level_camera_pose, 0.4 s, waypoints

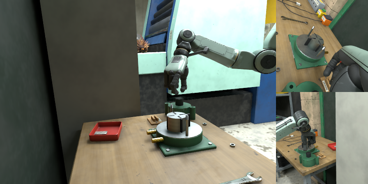R 163 183 767, 0 100 -2, -58 -2 -82, 25, tips 22 26 129, 22 87 130, 8 52 89, -13 49 80. Camera 1110, -1 21 98, 100 5 0
R541546442500600498442498418025t500500500i500500500m500500500r500500500

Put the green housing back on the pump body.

R541546447500600500438500422025r500500499
